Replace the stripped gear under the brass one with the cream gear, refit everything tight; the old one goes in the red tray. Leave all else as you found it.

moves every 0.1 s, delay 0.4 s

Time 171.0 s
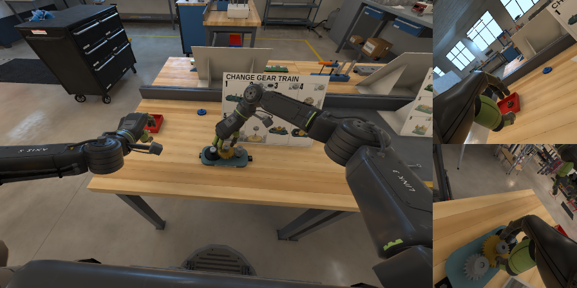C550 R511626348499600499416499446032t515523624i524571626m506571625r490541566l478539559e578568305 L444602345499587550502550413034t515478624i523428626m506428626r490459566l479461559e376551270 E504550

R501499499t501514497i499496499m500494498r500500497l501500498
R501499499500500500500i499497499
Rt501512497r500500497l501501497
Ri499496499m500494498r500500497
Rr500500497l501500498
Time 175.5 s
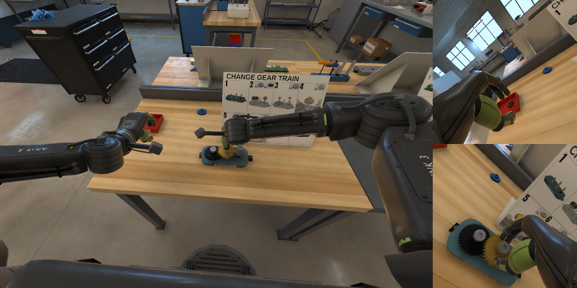C550 R511626348501600499499501600033t515523624i524571625m506571625r490541563l479539558e583552306 L444601345499587550502550413034t515478624i523428626m506428626r490459566l479461559e376551270 E504550

R501497501500476501500r500499501e498490500
R501498501501477501500
R501499501501476500500e506519499
R502500500501474500500e509537499
R502499499500471500500e506544497
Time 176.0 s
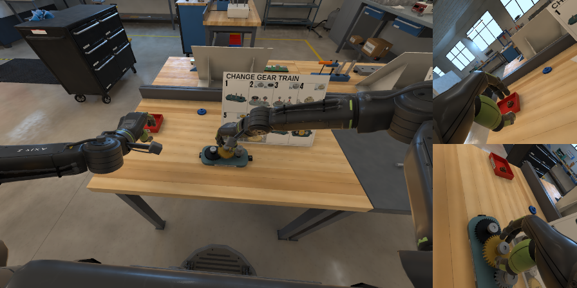C550 R511626348501600499426501567033t515522624i524571625m506571625r490541565l478539559e591544302 L444601345499587550502550413034t515478624i523428626m506428626r490459566l479461559e376551270 E504550

R502499499500470500500e496544500
R501499499501464500500e485542503
R500500499501455500500
R500500499500449500500
R500499499500447500500t500501500m500499500
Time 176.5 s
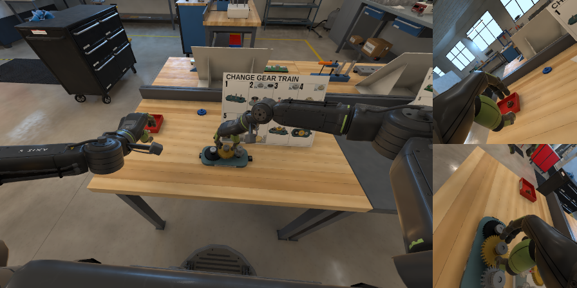C550 R511626348500600499403501525033t515523624i524571625m506571625r490540566l479539559e594556301 L444602345499587550502550413034t515478624i523428626m506428626r490459566l479461559e376552270 E504550

R500499499501458500500t500511500i500489500m500489500
R500499498501475499500t500505499i500499500m500498499
R502498498501489499500t500504500i500497500m500495500
Rt500501500i500497500
Rt501506499m500496500r500500499
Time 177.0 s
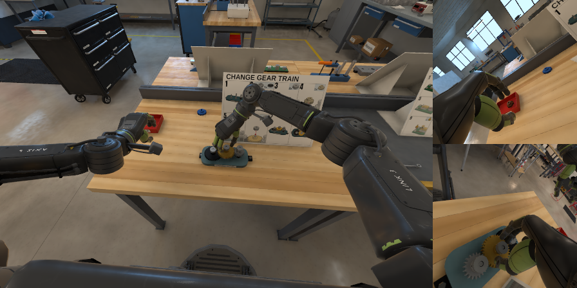C550 R511626348499600499417499444032t515523624i524571625m506570625r490540566l479539559e577569306 L444602345499587550502550413034t515478624i523428626m506428626r490459566l479461559e376551270 E504550

Rt501511497i499494499m500494498r500500497l501501498
Rt501513496m500494497
R501499500500513499500t501513496i499494498m500493497r500500497l501501497
R501499500500534500500t501513497r500500497e538501491
R501499499500548500500l500500498
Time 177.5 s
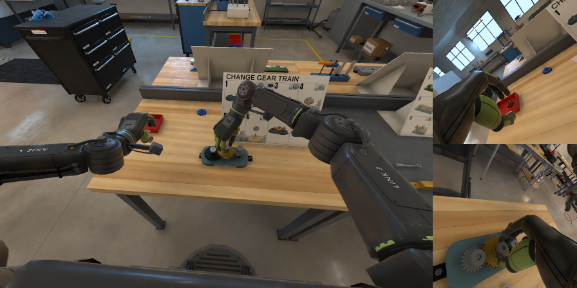C550 R511626348499600500427499432020t515528624i524564625m506564626r490540565l479539559e569568307 L444601345499587550502550413034t515478624i523428626m506428626r490459566l479461559e376551270 E504550

R502498498500551501500m499493498r500500497l500500498
R501498499500547501500t501514496i499494498l500500498e537488487
R500499499500541501500m499492497r500501497l500501498
R500499499501537500500l500501498e517476495
R500499498500534501500t502514496r500501498l500501498
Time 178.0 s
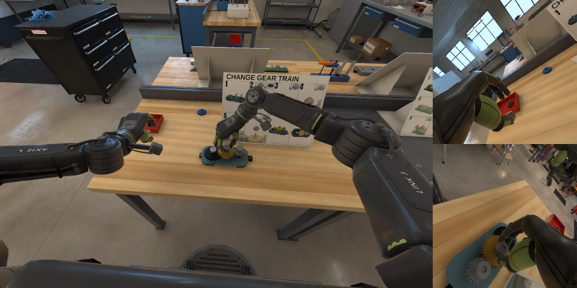C550 R511626348501600499403501477019t515530624i524563625m507563625r490540561l479540555e582568304 L444601345499587550502550413034t515478624i523428626m506428626r490459566l479461559e376551270 E504550

R500499498500533501500e507491497
R500499498499533501500
R500499498499534500500r500501499l500501499e499506500
R500499498500538500500
R500499498500542500500
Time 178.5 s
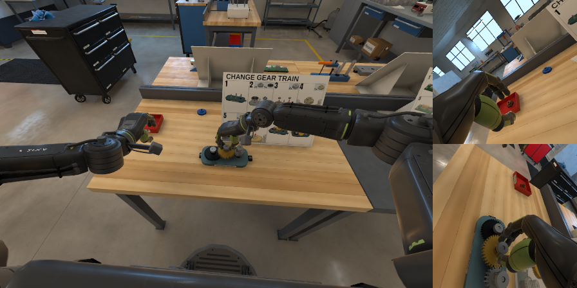C550 R511626348500600500412501547018t514530624i524563625m506563625r490541557l478541552e595559300 L444601345499587550502550413034t515478624i523428626m506428626r490459566l479461559e376551270 E504550

R500499498500546500500t503514496r499501499
R500500499499550500500e468512513
R500500499499553500500
R500500499499554499500e454511514
R500500499499554499500
